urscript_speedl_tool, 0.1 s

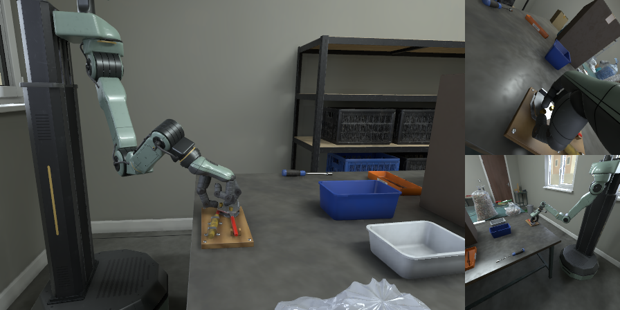R -27 331 774, 12 99 -9, 99 -11 9, 6, tips 23 38 128, 24 72 130, 8 54 76, -13 52 68. Base. Camera 361, 0 22 98, 100 -1 0

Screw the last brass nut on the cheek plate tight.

speedl(in_tool([0.005, 0.010, 0.000, 0.05, 0.00, -1.60]), a=5)
rq_move(240)
set_thumb([-0.004, 0.016, 0.008])
set_index([0.000, 0.000, 0.000])
set_middle([0.000, 0.000, 0.000])
set_ring([0.000, 0.000, 0.000])
set_base([0.000, 0.000, 0.00])
